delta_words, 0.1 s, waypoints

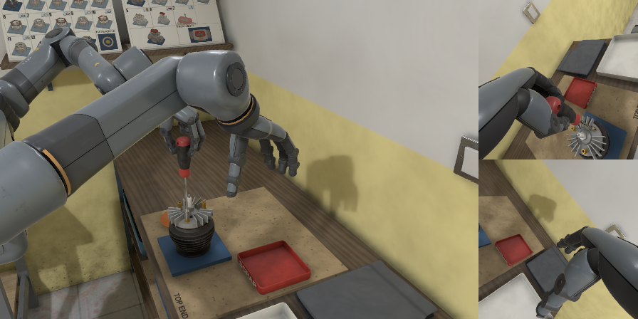R 24 320 602, 0 100 1, 68 0 74, 96, tips 17 -13 122, 29 106 123, 6 107 125, -18 107 121. L -144 386 874, -1 100 0, -99 -1 15, 25, tips 17 -27 123, 26 -69 125, 6 -68 124, -13 -40 64. Base. Camera 738, -1 43 90, 100 2 0

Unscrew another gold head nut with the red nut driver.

R right 0 tipright 1t500500500i500500500m500500500r500500500 L right 0 ccw 53 close 14t501486497i499510498m500508498r500500496 B500500500
